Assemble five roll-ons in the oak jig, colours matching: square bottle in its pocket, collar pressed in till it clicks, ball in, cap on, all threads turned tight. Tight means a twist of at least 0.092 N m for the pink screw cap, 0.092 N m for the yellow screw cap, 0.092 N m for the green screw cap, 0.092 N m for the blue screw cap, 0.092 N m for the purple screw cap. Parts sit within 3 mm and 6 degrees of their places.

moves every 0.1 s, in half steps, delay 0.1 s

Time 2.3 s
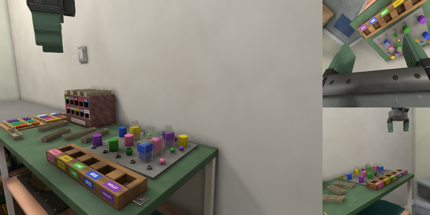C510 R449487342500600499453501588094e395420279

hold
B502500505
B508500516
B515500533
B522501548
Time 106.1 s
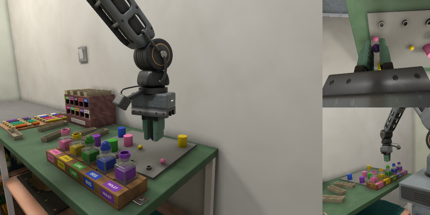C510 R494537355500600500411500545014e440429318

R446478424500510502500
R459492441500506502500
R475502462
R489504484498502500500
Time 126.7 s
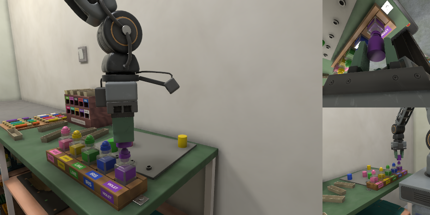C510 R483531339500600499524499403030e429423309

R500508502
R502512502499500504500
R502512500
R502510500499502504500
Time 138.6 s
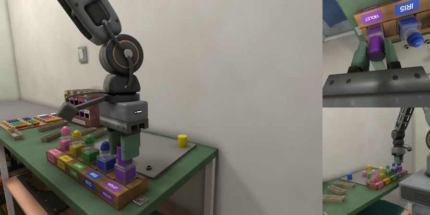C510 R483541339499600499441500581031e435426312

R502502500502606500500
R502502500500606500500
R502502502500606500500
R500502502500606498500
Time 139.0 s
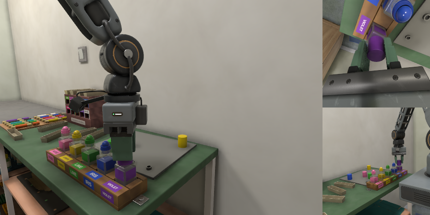C510 R483541339499600499518501598031e436426312

R500502502500606498500
R500502500500604500500
R502502500500606500500
R500502500500606500500
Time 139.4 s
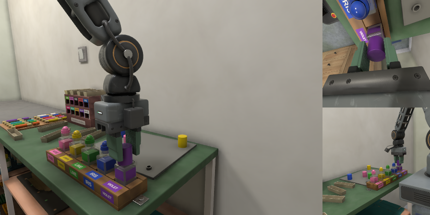C510 R483541339499600499583501556031e436426312

R500502500500606498500
R500502500500606498500
R500502500500604500500
R500502500500602500500
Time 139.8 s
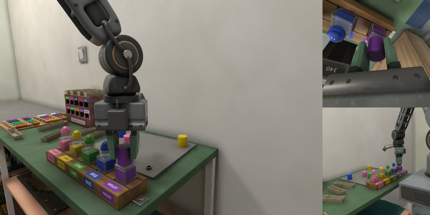C510 R483541339500600499598500479031e436426312

R500500500500592500500
R500500500500574500510
R502500502500542500506
hold
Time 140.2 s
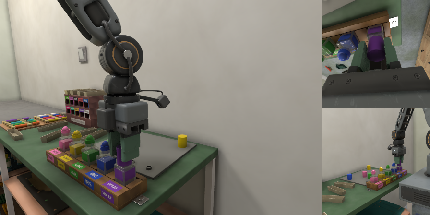C510 R483541339499600500567500426031e436426312

hold
hold
hold
R500500500500494500500
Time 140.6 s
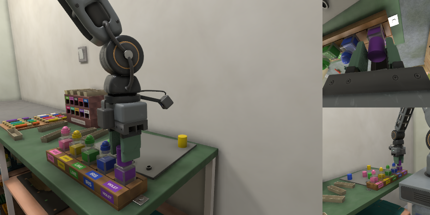C510 R483541339499600500566500425037e436426312

R500500500500458500500
R500500498500420500500
R500500498500404500500
R500500500500400500500
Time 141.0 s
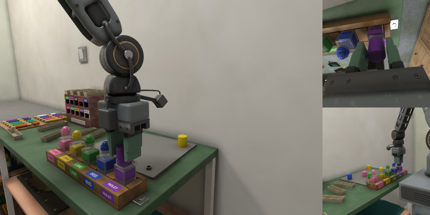C510 R483541339500600499590500456037e436426312

R500500500500400500500
R500500500500402500500
R500500500500416500500
R500500500500432500500
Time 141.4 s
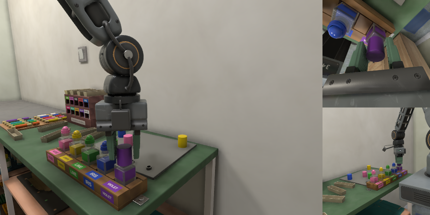C510 R483541339500600499596500528037e436426312

R500500500500460500500
hold
hold
R500500500500500500489
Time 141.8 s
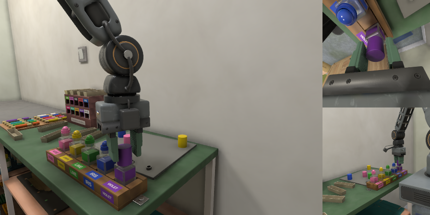C510 R483541339500600499586500551037e436426312

hold
hold
hold
hold
hold
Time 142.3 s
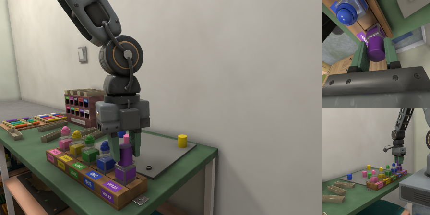C510 R483541339500600499586500551030e436426312

R500500500500506500500
R500500500500534500500
R500500500500562500500
R500500500500566500500
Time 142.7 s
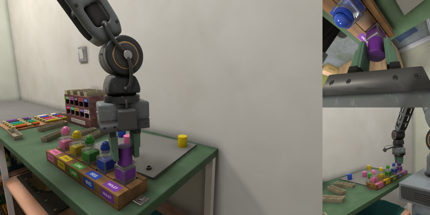C510 R483541339500600499596500529031e436426312

R500500500500498500500
hold
R500500500500488500500
hold
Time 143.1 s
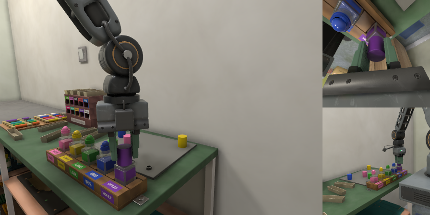C510 R483541339500600499595501530030e436426312

hold
R502500500500512500500
R502500500500526500500
R500500500500532500500
R500500500500532498500
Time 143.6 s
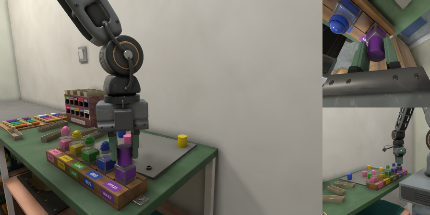C510 R483541339499600499598501518030e436426312

R500500500500500500500
hold
hold
hold
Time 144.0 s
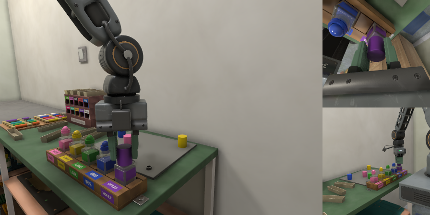C510 R483541339500600499599500516030e436426312

hold
R500500500500500500511
hold
hold
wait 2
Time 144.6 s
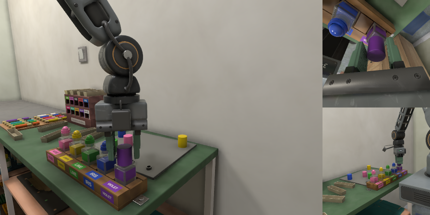C510 R483541339500600499599500516041e436426312

hold
R499472506500492500500
R497448518500480500500
R486460552500458500500
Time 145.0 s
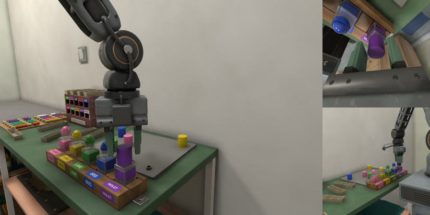C510 R483535340500600499597500523041e432424311

R478488590500436502500
R475504607500424502500
R475508607502416500500
R473510605502410500500
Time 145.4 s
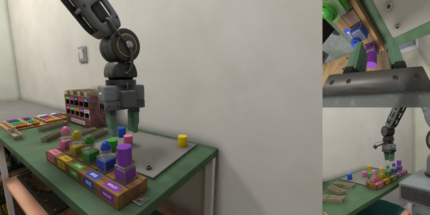C510 R477534361500600499571501570041e432427319

R475514607502408500500
R475516609502404500500
R473514607500404500500
R473514605500404500500
